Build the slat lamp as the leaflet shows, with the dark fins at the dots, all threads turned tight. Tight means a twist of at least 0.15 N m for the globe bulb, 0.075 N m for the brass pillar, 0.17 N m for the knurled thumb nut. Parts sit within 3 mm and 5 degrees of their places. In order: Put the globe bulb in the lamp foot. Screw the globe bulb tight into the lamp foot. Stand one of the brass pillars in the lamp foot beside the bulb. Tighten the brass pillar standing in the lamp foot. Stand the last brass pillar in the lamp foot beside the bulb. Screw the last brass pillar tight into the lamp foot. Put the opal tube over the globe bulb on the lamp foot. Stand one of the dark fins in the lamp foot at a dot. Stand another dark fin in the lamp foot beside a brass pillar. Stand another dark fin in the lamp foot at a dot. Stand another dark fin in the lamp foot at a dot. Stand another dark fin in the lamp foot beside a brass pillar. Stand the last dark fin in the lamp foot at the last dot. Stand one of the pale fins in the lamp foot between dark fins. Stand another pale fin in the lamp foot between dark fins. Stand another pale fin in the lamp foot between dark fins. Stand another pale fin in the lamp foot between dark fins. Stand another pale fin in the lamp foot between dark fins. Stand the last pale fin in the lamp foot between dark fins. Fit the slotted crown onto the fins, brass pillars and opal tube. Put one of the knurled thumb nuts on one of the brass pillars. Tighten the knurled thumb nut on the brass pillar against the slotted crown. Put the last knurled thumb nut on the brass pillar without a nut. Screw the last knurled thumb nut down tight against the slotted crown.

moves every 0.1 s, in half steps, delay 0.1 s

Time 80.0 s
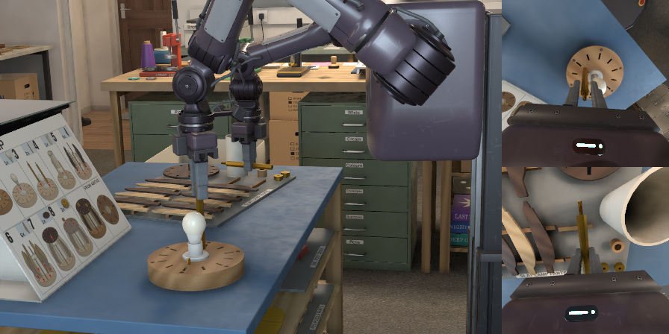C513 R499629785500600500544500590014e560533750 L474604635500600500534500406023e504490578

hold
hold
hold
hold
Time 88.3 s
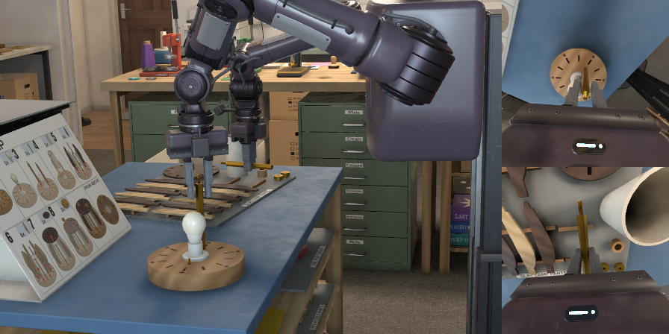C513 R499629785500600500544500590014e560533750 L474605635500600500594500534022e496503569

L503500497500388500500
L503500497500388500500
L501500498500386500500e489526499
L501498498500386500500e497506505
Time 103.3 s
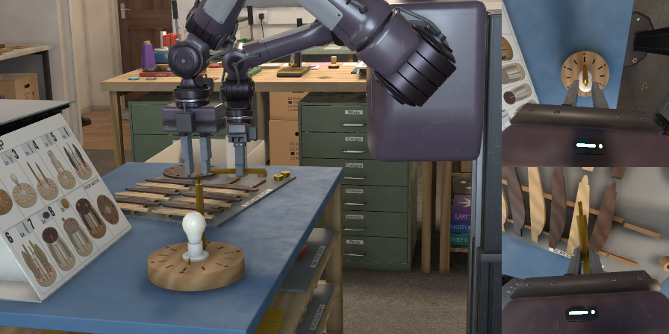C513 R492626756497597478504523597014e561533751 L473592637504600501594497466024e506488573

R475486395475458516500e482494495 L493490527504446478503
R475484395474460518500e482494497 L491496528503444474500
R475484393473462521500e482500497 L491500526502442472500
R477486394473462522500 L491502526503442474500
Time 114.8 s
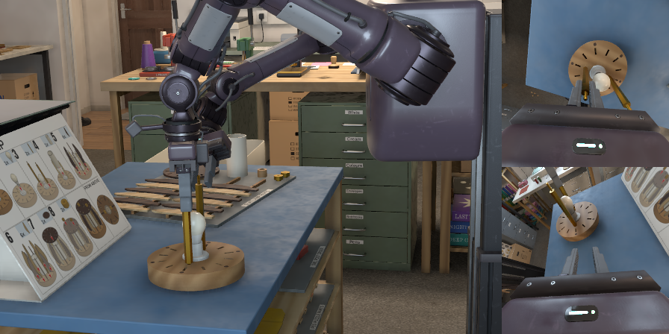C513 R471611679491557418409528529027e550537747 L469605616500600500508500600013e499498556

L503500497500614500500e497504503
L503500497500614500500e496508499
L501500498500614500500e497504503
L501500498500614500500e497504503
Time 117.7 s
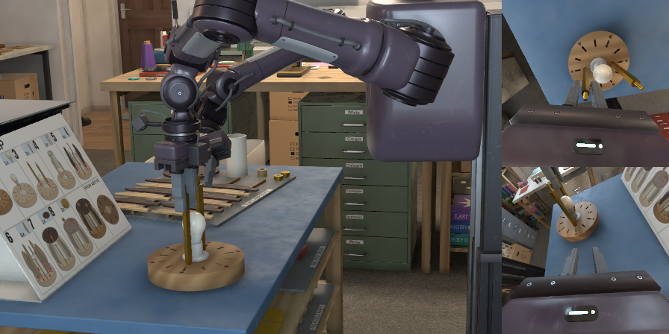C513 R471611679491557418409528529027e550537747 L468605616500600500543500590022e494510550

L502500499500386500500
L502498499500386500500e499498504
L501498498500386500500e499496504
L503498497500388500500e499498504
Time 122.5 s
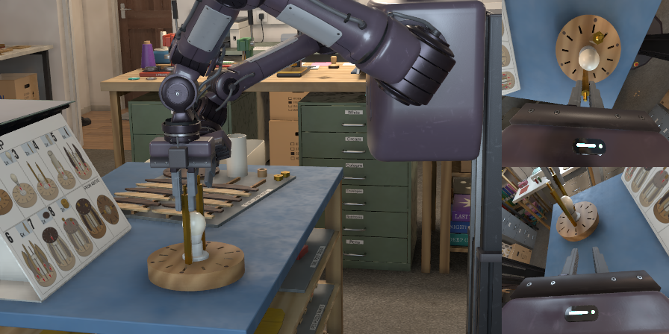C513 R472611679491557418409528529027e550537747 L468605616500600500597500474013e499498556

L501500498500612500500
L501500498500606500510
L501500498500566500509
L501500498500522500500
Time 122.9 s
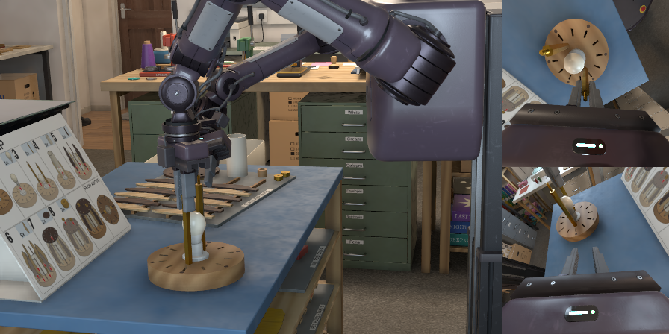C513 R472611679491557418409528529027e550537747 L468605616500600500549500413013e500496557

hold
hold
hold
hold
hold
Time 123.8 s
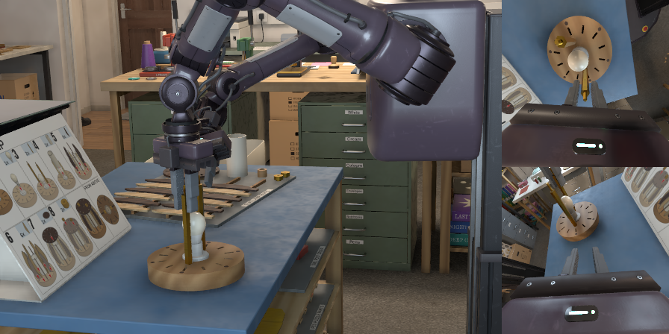C513 R472611679491557418409528529027e550537747 L469605616500600500581500442022e498499556

L501498498501386502500
L503498497500386500500
L504498499500386500500
L502498499500388500500e491522497
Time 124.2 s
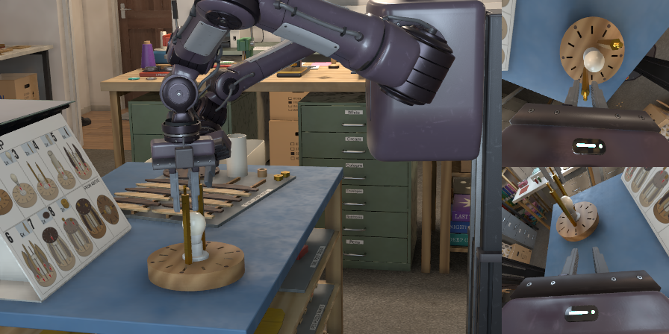C513 R471611679491557418409528529027e550537747 L469605616500600500597500525022e496505552

L501500498500388500500
L503500497500386500500
L503500497500386500500e493522498
L501498498500388500500e499502504
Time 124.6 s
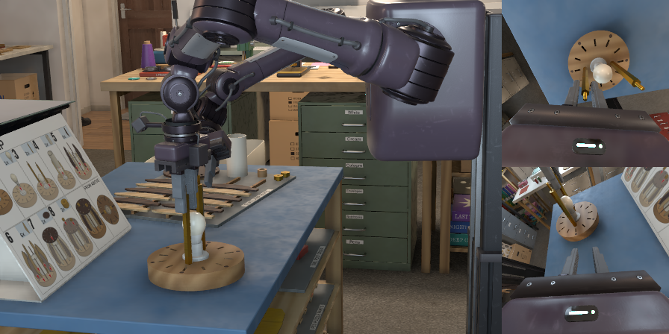C513 R471611679491557418409528529027e550537747 L469605616500600500543500590022e494511550

L501498498500388500500e499500504
L504498499500386500500e499498504
L501500498500386500500
L501500498500386500500e499500504
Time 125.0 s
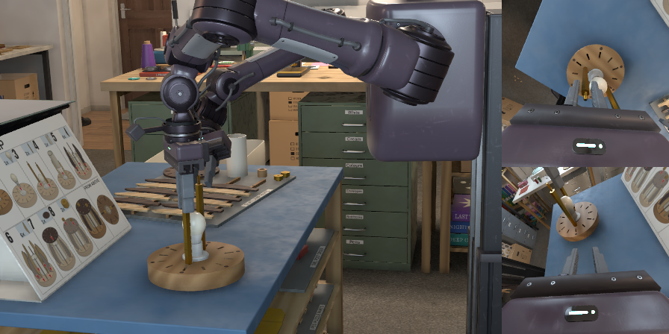C513 R472611679491557418409528529027e550537747 L469605616500600500459500591022e494511550

L501500498500386500500e500498506
L501498498500388500500e500494506
L503498497500388500500
L503498497500386500500e499502504
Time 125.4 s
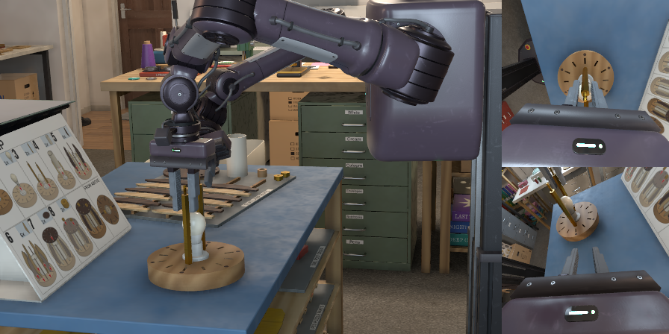C513 R471611679491557418409528529027e550537747 L468605616500600500404500527022e494511550

L503500497500386500500e500498506
L502498499500386500500e497504505
L502498499502388499500e499502502
L501500498500396500487
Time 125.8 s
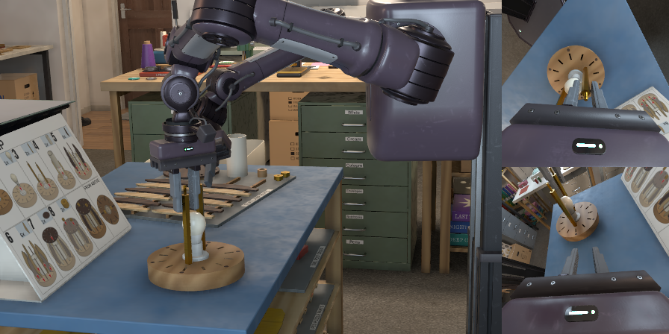C513 R471611679491557418409528529027e550537747 L469605616500600500418500443022e494511550

L503500495500434500500
L503500497
hold
hold
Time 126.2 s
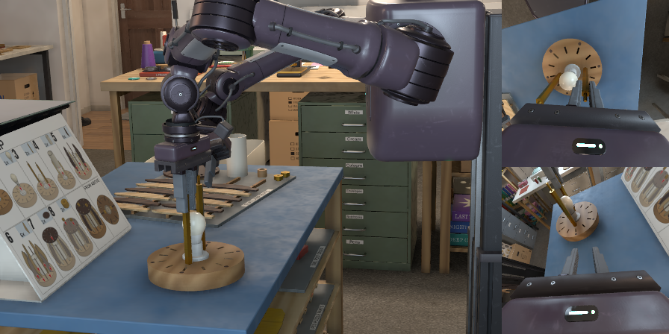C513 R471611679491557418409528529027e550537747 L469605616500600500446500416013e493513549

hold
L501498498500500500495
L501498498500500500504
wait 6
L501498498500548500500e503486510
L502498499500596500500
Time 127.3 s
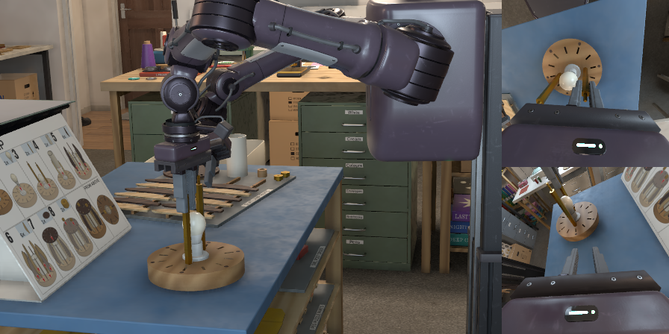C513 R471611679491557418409528529027e550537747 L469605616500600500442500419013e493513549

L502498499500612500500e506474515
L502498499500614500500
L502498499500614500500
L502498499500612500500e508474514
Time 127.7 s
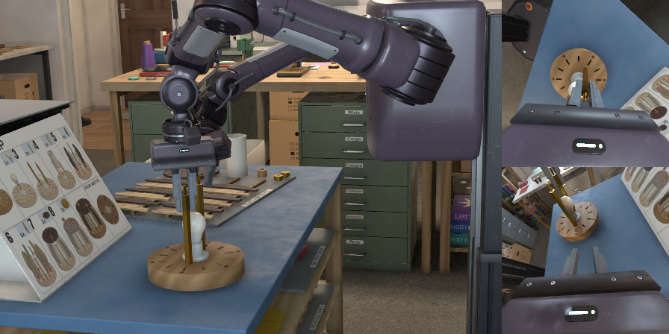C513 R471611679491557418409528529027e550537747 L468605616500600500400500491013e495507551

L504498499501614502500
L504498499501614502500
L502498499500614500500e513472521
L504498499500614500500
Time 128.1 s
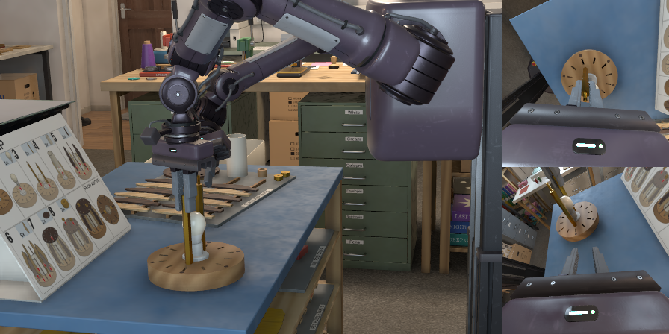C513 R471611679491557418409528529027e550537747 L468605616500600500429500571013e497502554

L504498499501612502500e503492510
L504498499501612502500e496504501
L504498499500614500500e499500504
L504498499500614500500e499504502
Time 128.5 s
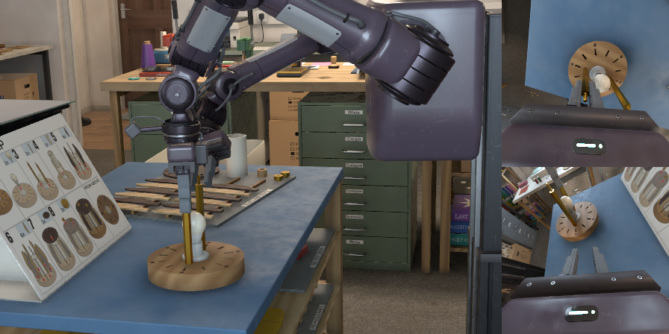C513 R471611679491557418409528529027e550537747 L468605616500600500508500600013e498498556

L503498497501614502500
L503498497500614500500e499502502
L503498497500612500500e494508502
L503498497500612500500e496502501
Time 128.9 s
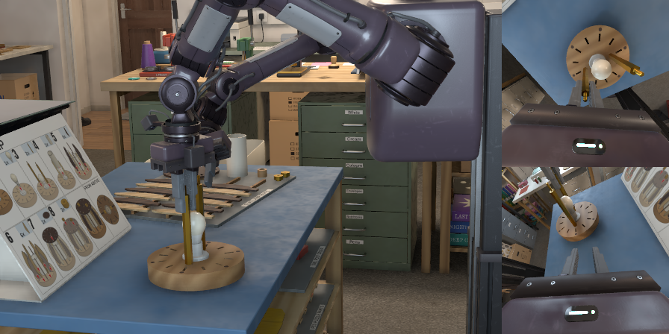C513 R471611679491557418409528529027e550537747 L468605616500600500582500557013e499498557

L503498497500614500500e497502503
L503498497500614500500e499504502
L503498497500612500500e499504502
L501498498500612500500e497504503
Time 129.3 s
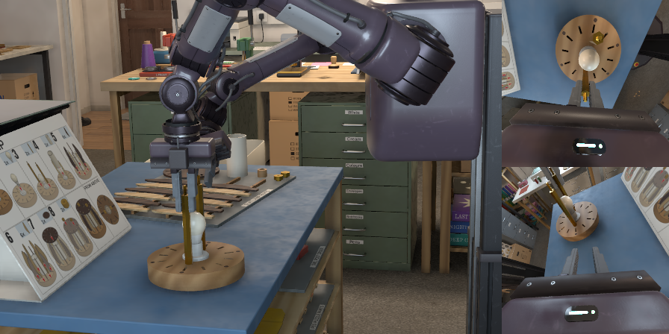C513 R471611679491557418409528529027e550537747 L468605616500600500597500474013e499498556

L501498498500614500500e497502505
L501498498500606500510
L501498498500566500509
hold
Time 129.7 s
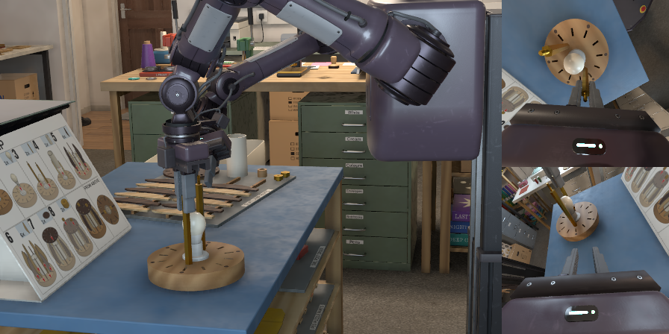C513 R472611679491557418409528529027e550537747 L469605616500600500549500413013e499497557

hold
hold
hold
hold
hold
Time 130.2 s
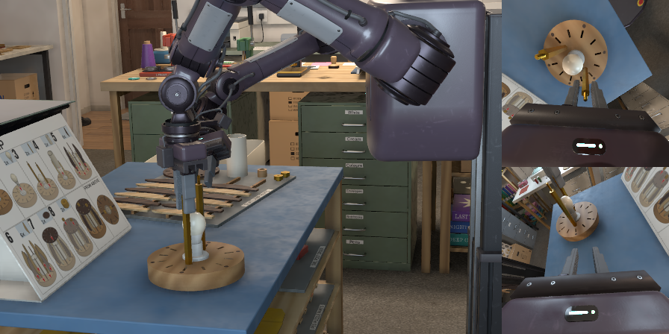C513 R471611679491557418409528529027e550537747 L468605616500600500546500411022e499497557

hold
L503498497500452500500
L503498497500404500500
L501500498500388500500
L501500498500388500500
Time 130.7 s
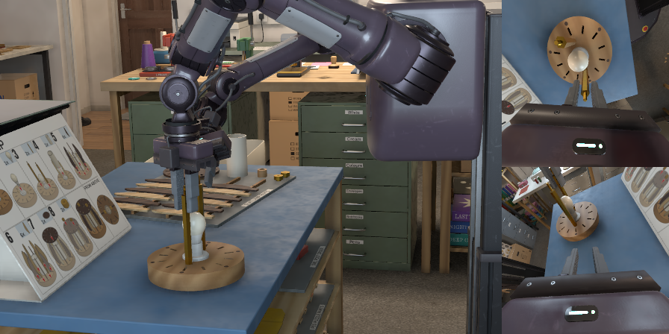C513 R472611679491557418409528529027e550537747 L469605616500600500581500442022e498499555

L501500498500386500500e489526491
L501498498501386502500
L503498497501386502500
L503500497500388500500
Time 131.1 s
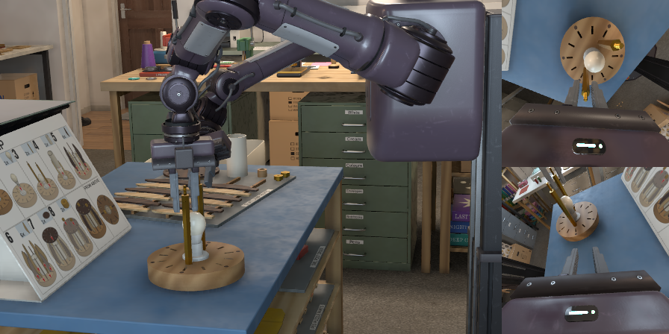C513 R471611679491557418409528529027e550537747 L468605616500600500597500525022e496505552

L501500498502388499500e491524497
L502500499500386500500
L504498499500386500500e494514502
L501498498500388500500e499504502
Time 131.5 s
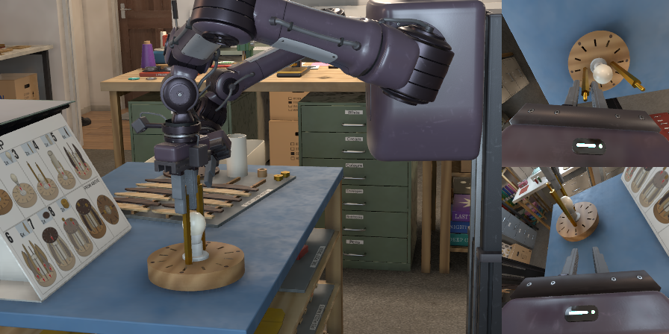C513 R471611679491557418409528529027e550537747 L469605616500600500543500590022e494511550

L501498498500388500500e499500504
L503500497500386500500e499500504
L503500497500386500500e497504505
L501498498500386500500e499500504
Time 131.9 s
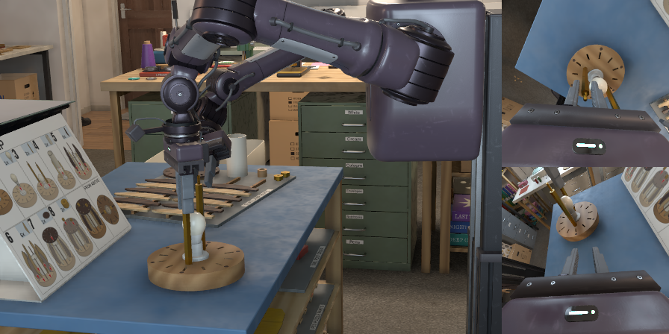C513 R472611679491557418409528529027e550537747 L469605616500600500459500591022e494511550

L501498498500386500500
L503498497500388500500e499502502
L501500498500388500500e499498504
L502498499500386500500e500494506
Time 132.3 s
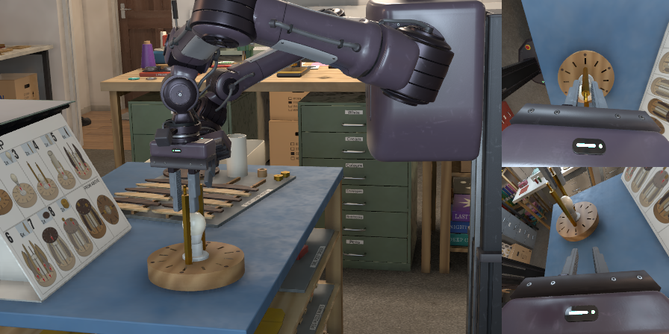C513 R471611679491557418409528529027e550537747 L468605616500600500404500527022e494512550

L504500499500386500500e498502507
L501498498500388500500e499502502
L501500498502388499500e499504502
L501498498500394500487
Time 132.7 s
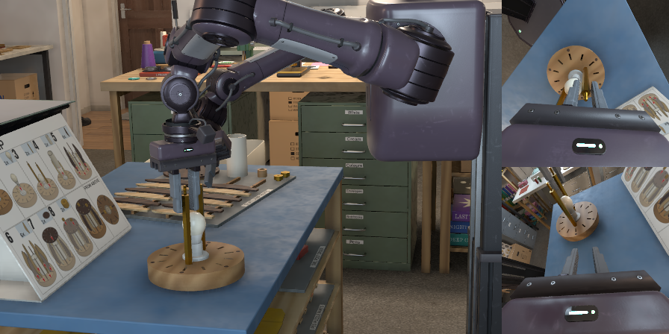C513 R472611679491557418409528529027e550537747 L468605616500600500417500444022e494511550

L503498497500434500500
hold
hold
L503500497500500500500
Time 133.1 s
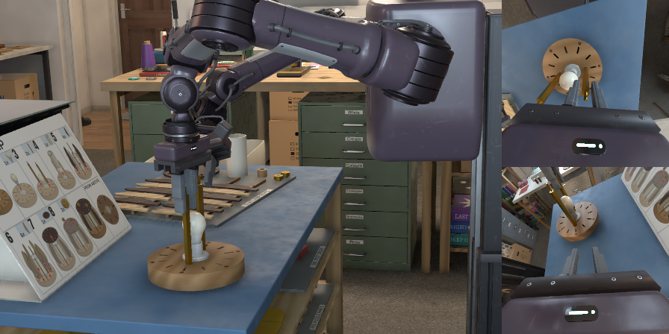C513 R471611679491557418409528529027e550537747 L468605616500600500446500416017e493513549

hold
hold
L501500498500500500495
L501500498500500500504
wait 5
L503500497500548500500e502488508
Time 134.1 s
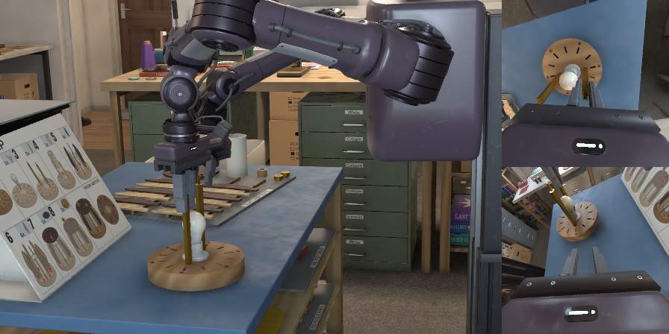C513 R472611679491557418409528529027e550537747 L468605616500600500446500416013e493513549

L503500497500596500500
L503500497500612500500e506476513
L503500497500614500500
L504500499500614500500
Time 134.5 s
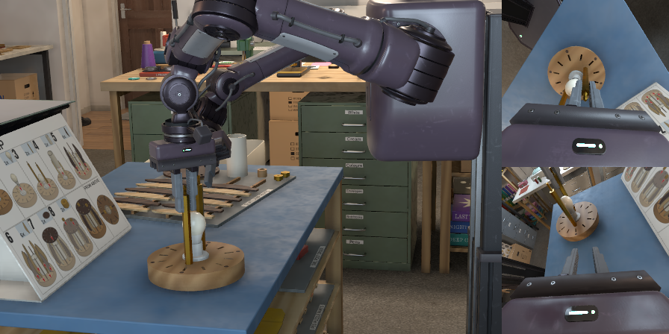C513 R471611679491557418409528529027e550537747 L468605616500600500405500470013e494509550

L501500498500612500500e508474519
L501500498500614500500
L503500497501614502500
L501500498501612502500e511474517
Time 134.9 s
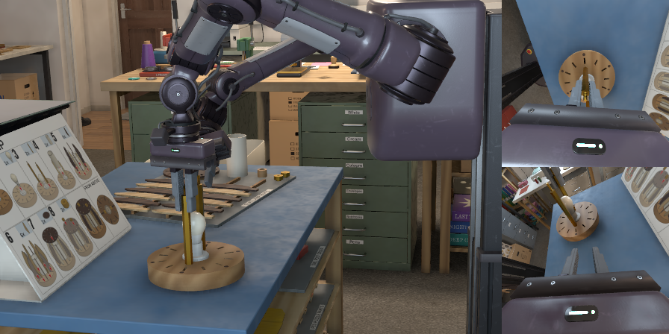C513 R472611679491557418409528529027e550537747 L468605616500600500416500554013e496503553

L501500498500612500500
L501500498501614502500e504492513
L501500498501614502500e500500506
L501500498501614502500e497502505
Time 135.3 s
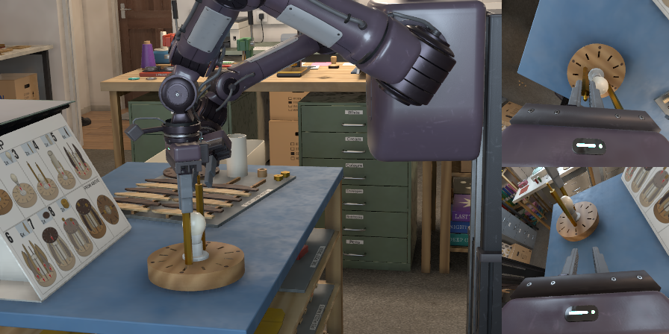C513 R472611679491557418409528529027e550537747 L468605616500600500487500599013e498499556

L501500498501614502500e497504503
L501500498501612502500
L502500499500612500500e497504503
L502500499500614500500
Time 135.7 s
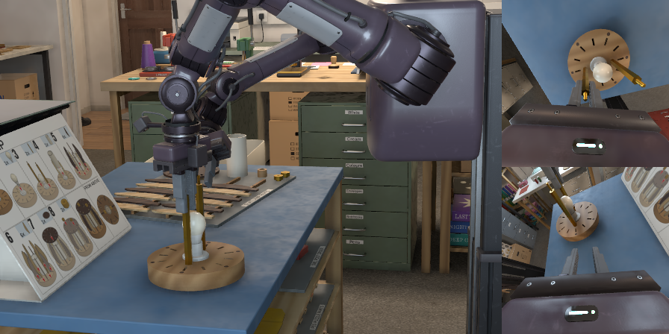C513 R472611679491557418409528529027e550537747 L468605616500600500567500574013e499498556

L501500498502614499500e499504502
L504500499500614500500e494512500
L503500497500612500500
L501500498502614499500e496504501
